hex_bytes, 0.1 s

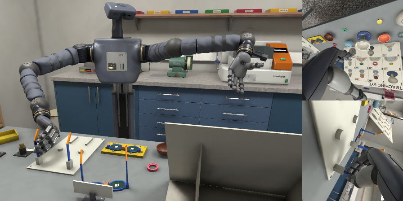R -404 404 691, -16 45 -88, 99 7 -14, 2, tips 15 37 125, 21 55 126, 4 53 126, -13 51 122, -28 53 110. L 369 154 785, -4 15 -99, 47 -87 -15, 96, tips 15 12 123, 21 -106 124, 4 -106 125, -13 -107 122, -28 -104 102. Base. Camera 462, 0 29 96, 100 0 0

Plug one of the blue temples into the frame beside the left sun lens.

800800800800800800FFF800800800800800800800800800800800800800800800800800800800800800000800800800800800800800800800800800800800800800800800800
